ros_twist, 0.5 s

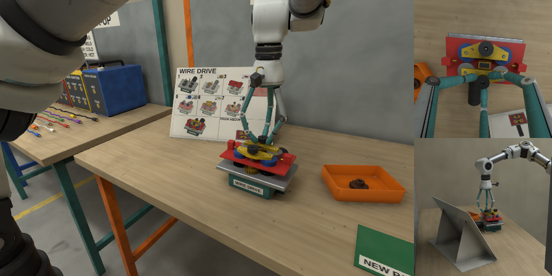R 518 -414 946, 0 0 -100, 45 89 0, 26, tips 0 -20 199, 18 7 200, -15 11 199. Base. Camera -4 -593 1205, 74 52 -42, 55 -83 -5

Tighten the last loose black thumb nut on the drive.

twist: {linear: {x: -0.015, y: -0.006, z: 0.071}, angular: {x: 0.00, y: 0.00, z: 0.14}}
gripper: {position: 0.057}
thumb: {thumb_x: 0.000, thumb_y: -0.037, thumb_z: 0.002}
index: {index_x: 0.030, index_y: 0.022, index_z: 0.001}
middle: {middle_x: -0.034, middle_y: 0.018, middle_z: 0.001}
cmd_vel: {linear: {x: 0.000, y: 0.000}, angular: {z: 0.000}}
